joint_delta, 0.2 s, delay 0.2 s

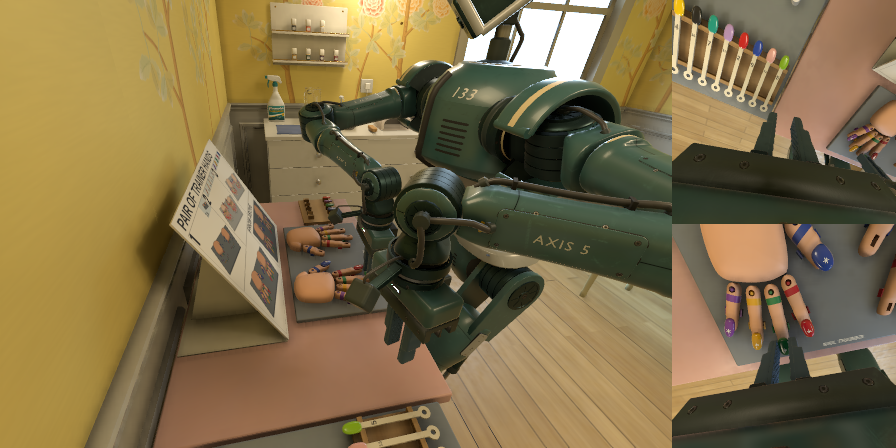R joints 79 -3 -102 104 77 -82 109, 277 89 46, 1 -1 -100, 0 -100 1, 14. L joints 70 87 -72 125 88 -89 51, 335 365 144, 0 -1 -100, 22 -97 1, 21. Torso joints 391. Base. Camera 495 621 488, -21 -84 -50, -97 22 4

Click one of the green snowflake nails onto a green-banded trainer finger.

R484498485486483512494486 L500499500498500500499500
